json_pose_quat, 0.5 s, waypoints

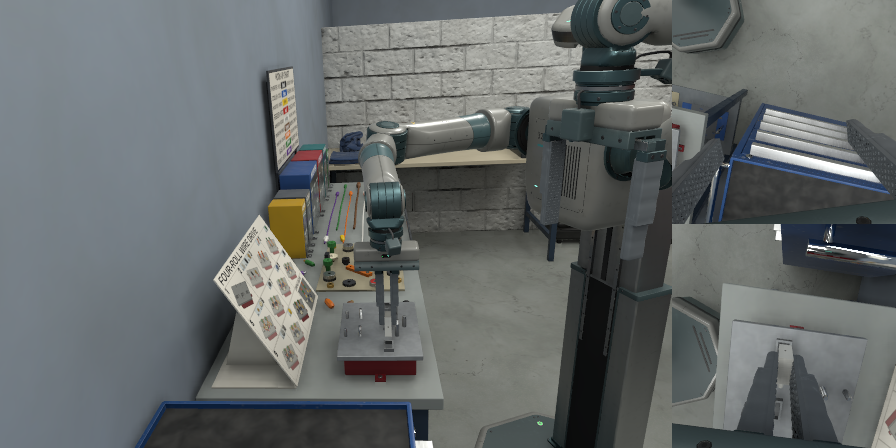R 637 120 151, 0 0 -100, 93 -38 0, 13. L 510 492 449, 0 0 -100, 0 100 0, 128. Base. Camera 994 969 684, -27 -91 -33, -95 30 -5
{"right": {"position": [0.637, 0.120, 0.151], "rotation": [0.001, -0.830, -0.558, 0.000], "gripper": 0.013}, "left": {"position": [0.510, 0.492, 0.449], "rotation": [0.001, 0.000, -1.000, 0.001], "gripper": 0.128}, "base": [0.000, 0.000, 0.000]}

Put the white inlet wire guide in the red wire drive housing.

{"right": {"position": [0.636, 0.117, 0.148], "gripper": 0.000}, "left": {"rotation": [0.000, 0.000, -1.000, 0.001]}}
